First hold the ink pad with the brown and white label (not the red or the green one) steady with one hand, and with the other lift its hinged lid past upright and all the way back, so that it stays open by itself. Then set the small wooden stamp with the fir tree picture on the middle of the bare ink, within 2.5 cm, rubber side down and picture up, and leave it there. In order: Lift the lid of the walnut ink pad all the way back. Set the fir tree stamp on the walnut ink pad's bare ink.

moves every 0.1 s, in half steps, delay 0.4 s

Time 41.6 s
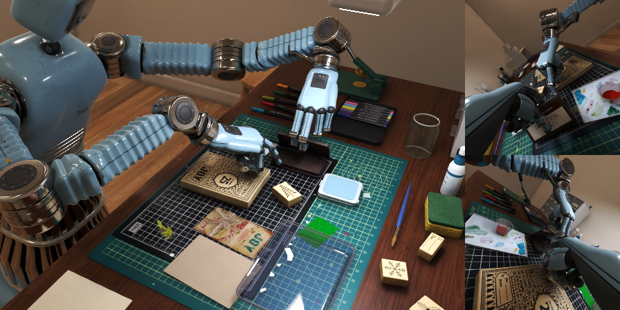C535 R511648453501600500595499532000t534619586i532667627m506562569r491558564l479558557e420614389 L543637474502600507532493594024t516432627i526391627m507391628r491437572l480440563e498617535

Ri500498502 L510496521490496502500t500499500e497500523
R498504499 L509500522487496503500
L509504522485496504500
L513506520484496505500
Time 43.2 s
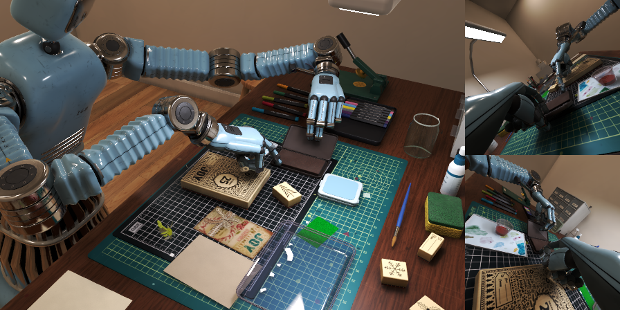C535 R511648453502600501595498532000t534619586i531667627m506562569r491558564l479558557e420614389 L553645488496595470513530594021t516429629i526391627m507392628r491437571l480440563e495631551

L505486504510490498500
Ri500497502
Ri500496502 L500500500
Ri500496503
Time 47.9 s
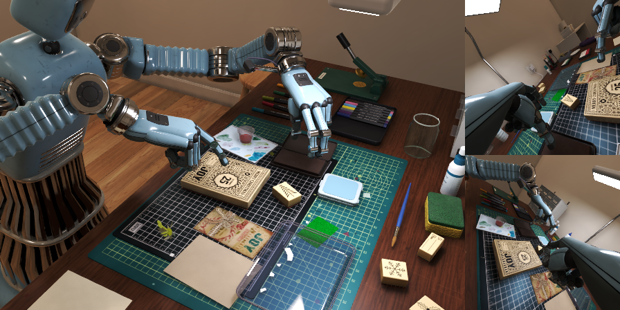C535 R472627423501600500598499518000t534619586i531666627m506562569r491558564l479558557e371597377 L538632452504599488461513591079t516458627i526363628m507362627r491437571l480440563e495629551

R451494463499506502500e437478538 L485528468502488501500
R475498479 L494520486500494500500
L499508497
R500498500
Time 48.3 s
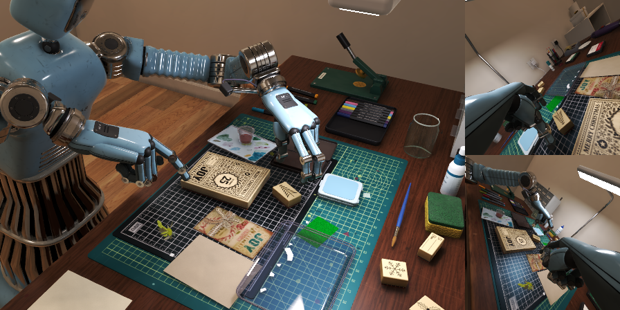C535 R457625410501600500599499512000t534619586i531666627m506562569r491558564l479558557e345587387 L532637438505599490448511585079t516458627i526363628m507362627r491437571l480440563e497631539

R499498502
L500502500t500495500i500504500m500505500
L497512501500498500500
R502500501 L497524501t500495500i500504500m500505500
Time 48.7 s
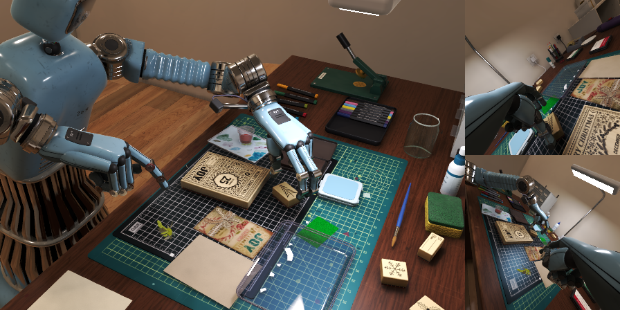C535 R452625407500600500599500511000t534619586i531666627m506562569r491558564l479558557e341587389 L530640435506599491444511582079t516458627i526363628m507362627r491437571l480440563e497633537

R502500501 L500528500t500495500i500505500m500505500
L500524500t500495500m500505500
L497516501t500495500i500505500m500505500
L497512501t500495500i500505500m500505500
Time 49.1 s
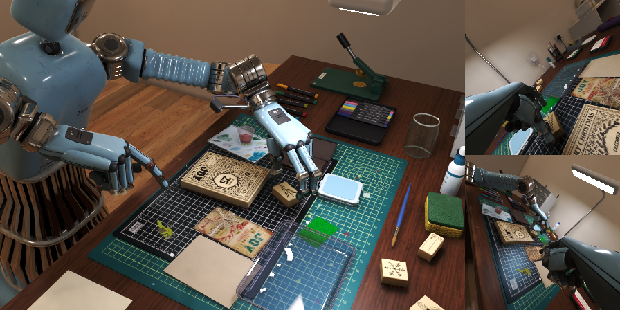C535 R452625407500600500599500510000t534619586i531666627m506562569r491558564l479558557e341587389 L530642435506599491444511582070t516453628i526366628m507367627r491437571l480440563e496634538

L500506500t500501500i500505500m500505500
Lt500501500i500505500m500505500
Lt500499500i500499500m499500500
Lt500496500i500499500m499500500l501500499
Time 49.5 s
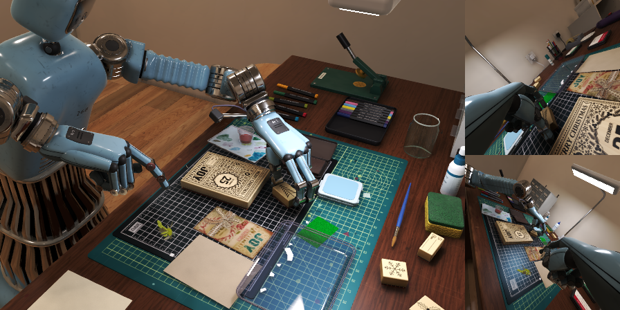C535 R452625407500600500599500510000t534619586i531666627m506562569r491558564l479558557e341587389 L530647435506599491444510582058t516447628i526372628m507373627r491437571l480440563e496637539

Lt500494500i500501500m500501500r499500497l501500497
Lt500496500r500501496l501500496
hold
Lt500497500m500503500r500500496l501500497
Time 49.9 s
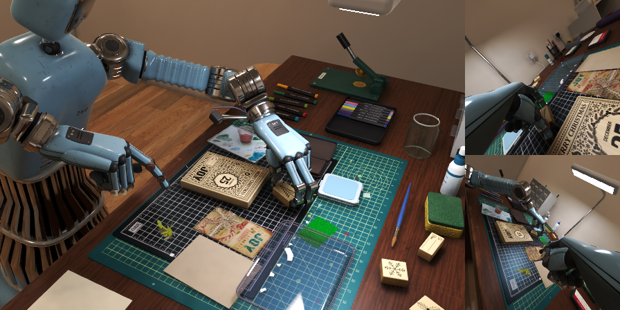C535 R452625407500600500599500510000t534619586i531666627m506562569r491558564l479558557e341587389 L530647435506599491444510582057t516447628i526374628m506374627r491437571l480440562e496637538

Lt500496500i500503500r499500496l501500497
Lt500495500m500504500l501500497
L499498502i500504500r499500496l500500497
L503482508500492500500
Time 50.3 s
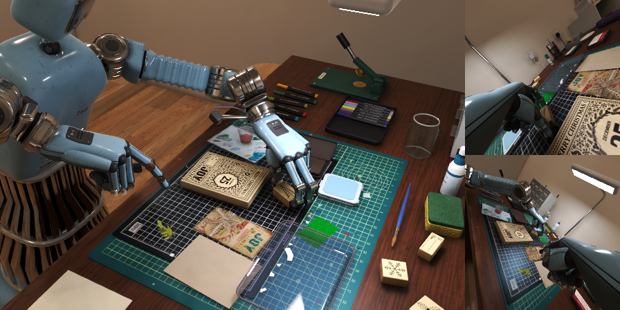C535 R452625407500600500599500510000t534619586i531666627m506562569r491558564l479558557e341587389 L530647435506599491444510582055t516446628i526374628m507374627r491438567l480439558e496637538

L506464519500484500500t500495500i499504500m500505500r500500497l500500497
R497498501 L514456540500476500500r500499497l500499497
L520460563502470501500
L525472577502468501500
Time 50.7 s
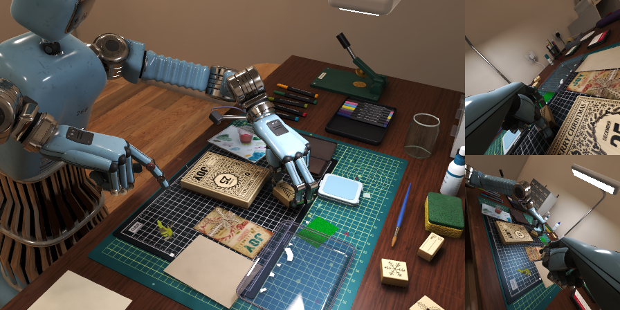C535 R452625407500600500599500510000t534619586i531666627m506562569r491558564l479558557e341587389 L530647435506599491443510581054t516445628i526374628m507374627r491438563l479439555e496636538

L526486579500468500500m500504499r499498498l501499498e497484547
R500500500 L527502580501468498500
L526514579502468501500
L520524559502474501500
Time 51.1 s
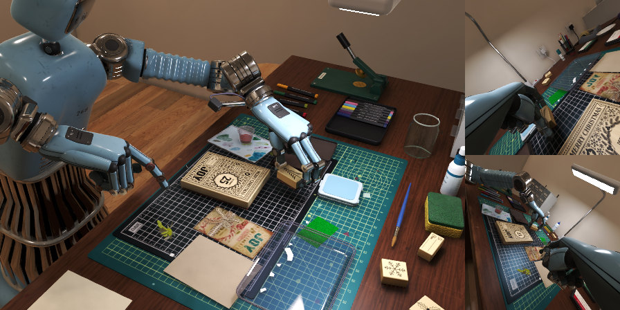C535 R452625407500600500599500510000t534619586i531666627m506562569r491558564l479558557e341587389 L534638446507599493428510569054t516445628i525375628m507375628r491438560l478438552e496632544

L512528535501482498500
L504524515502490501500
L500516504502496501500
L500508500
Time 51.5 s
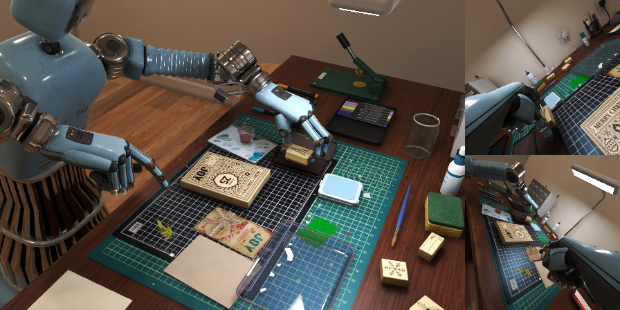C535 R452625407500600500599500511000t534619586i531666627m506562569r491558564l479558557e341586389 L540640464509599495413510548054t516445628i525375628m507375627r490436558l478437551e495632553

L500506500
hold
L497502501
hold
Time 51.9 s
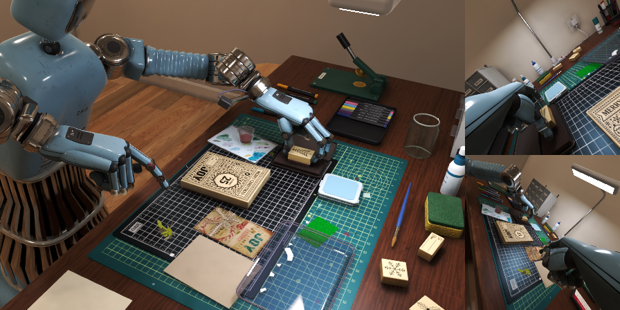C535 R452625407500600500599500510000t534619586i531666627m506562569r491558564l479558557e341586389 L541644466509599496411510544054t516445628i525375628m507375627r490436558l478437551e494633554

hold
Lt500496500i500503500m500504500
Lt500499500i500501500m500501500l501500500
Lt500501500i500499500m500499500l500500501
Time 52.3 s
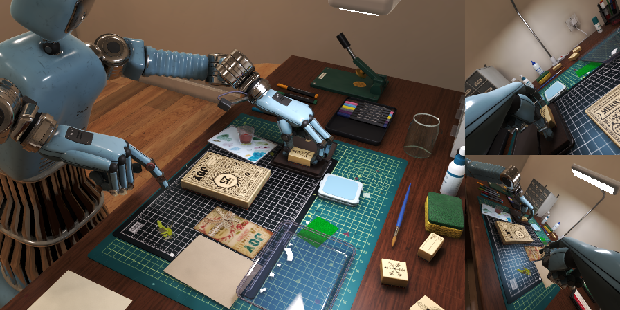C535 R452625407500600500599500510000t534619586i531666627m506562569r491558564l479558557e341586389 L541645466510599496411510544054t516445628i525374628m507375627r490436558l478437551e494634554

Lt500503500i500497500m500497500l499500500
Lt500505500i500495500m500495500l500500499
Lt500517499i500486500m500486500r500502504l501500502
L500500500t501518499i500489500m500488500r500501509l502503505
Lt501513499m500493500r500500507l502503507
Lt500503500r500500504l502501507
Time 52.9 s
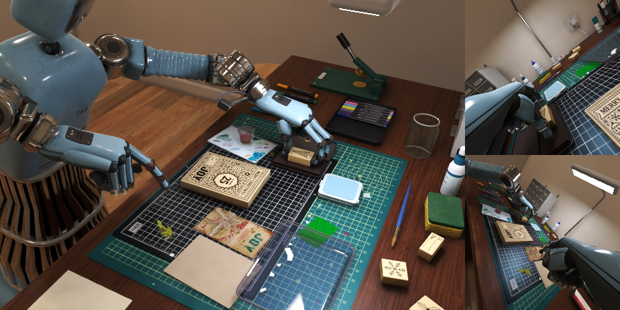C535 R452625407500600500599500510000t534619586i531666627m506562569r491558564l479558557e341586389 L541645466509599496411510544062t516449628i525370628m507370627r490436558l477437551e494634554

Lt500498500r500500503l501499504
Lr500500503l501499503
L500494500l501500502
L500486500r500500503l501500502
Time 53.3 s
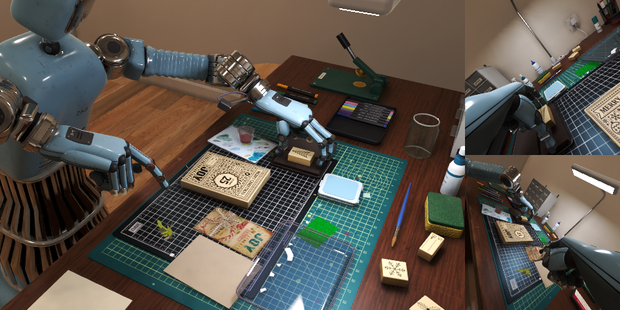C535 R452625407500600500599500510000t534619586i531666627m506562569r491558564l479558557e341586389 L541645466509599496411510544086t516463627i525360628m507360627r490438566l479440559e494634554

L498466504r500500503l501500502
L498444508
L498428526
L499420548
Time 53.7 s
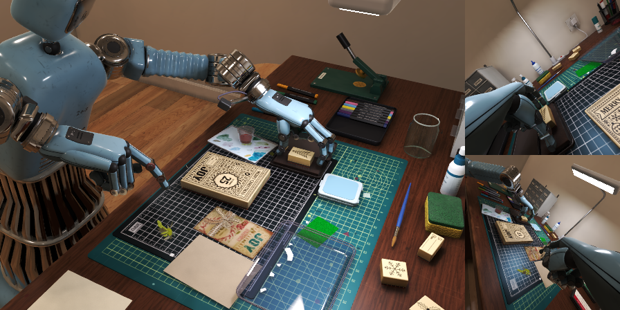C535 R452625407500600500599500510000t534619586i531666627m506562569r491558564l479558557e341586389 L541643466509600496411510544084t516461627i525360628m507360628r490437570l479440562e494633554

L496432572
L493454586e476466575
L494476580
L497488561
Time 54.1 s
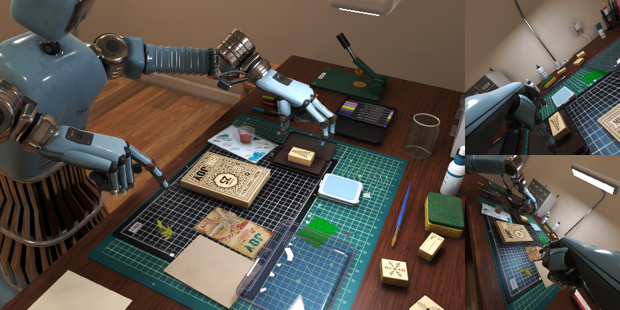C535 R452625407500600500599500510000t534619586i531666627m506562569r491558564l479558557e341586389 L541629472509599496411510544084t516461627i525360628m507361628r491437571l479439563e495626556

L499498533
hold
hold
hold
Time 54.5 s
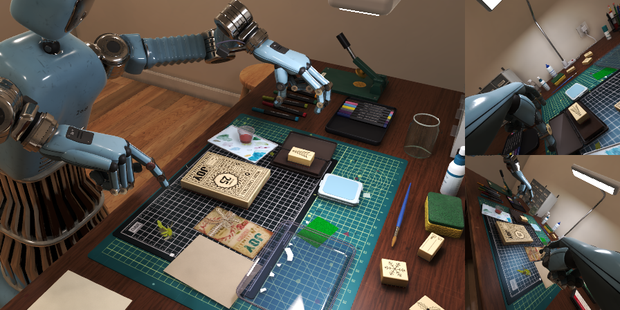C535 R452625407500600500599500511000t534619586i531666627m506562569r491558564l479558557e341586389 L540622490510599496411511544084t516461627i525360628m507361628r491437571l479439563e489620571

hold
hold
hold
hold
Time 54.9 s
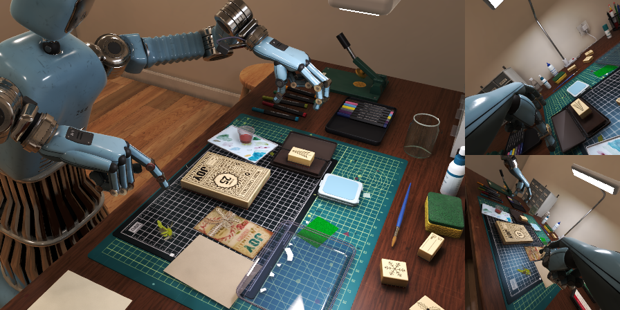C535 R452625407500600500599500510000t534619586i531666627m506562569r491558564l479558557e341586389 L540622490509599496411510544084t516461627i525360628m507361628r491437571l479439563e489620572

hold
hold
hold
hold
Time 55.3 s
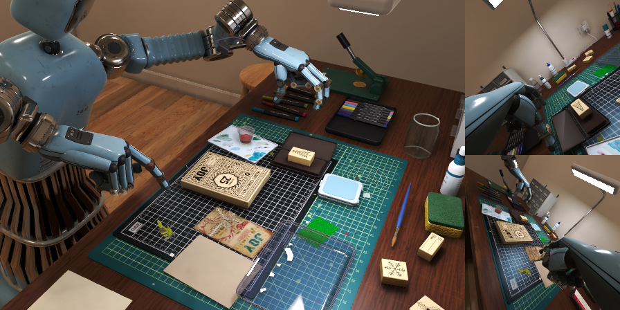C535 R452625407500600500599500510000t534619586i531666627m506562569r491558564l479558557e341586389 L540622490509599496411510544084t516461627i525360628m507361628r491437571l479439563e489620572

hold
hold
hold
hold
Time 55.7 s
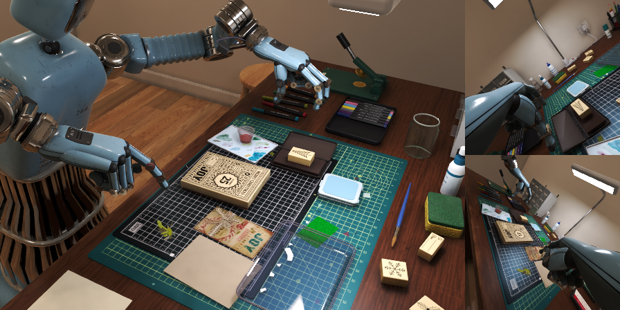C535 R452625407500600500599500510000t534619586i531666627m506562569r491558564l479558557e341586389 L540622490509599496411510544084t516461627i525360628m507361628r491437571l479439563e489620572

done
